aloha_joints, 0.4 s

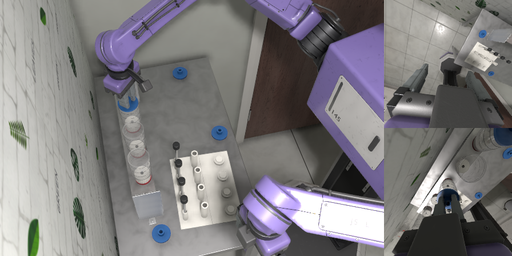R joints 134 43 31 77 -27 -90 95, 573 -381 1071, 0 0 -100, -83 -56 0, 18. L joints 147 26 46 93 -12 -97 72, 493 144 1184, 0 0 -100, 0 -100 0, 94. Torso joints 794. Base. Camera 719 317 2020, -24 -48 -85, -90 44 0
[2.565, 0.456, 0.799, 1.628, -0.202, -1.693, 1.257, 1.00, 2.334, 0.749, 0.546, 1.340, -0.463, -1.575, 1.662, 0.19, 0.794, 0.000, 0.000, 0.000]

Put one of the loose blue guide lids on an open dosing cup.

[2.558, 0.448, 0.800, 1.616, -0.199, -1.696, 1.255, 1.00, 2.319, 0.746, 0.541, 1.335, -0.464, -1.559, 1.648, 0.13, 0.793, 0.000, 0.000, 0.000]
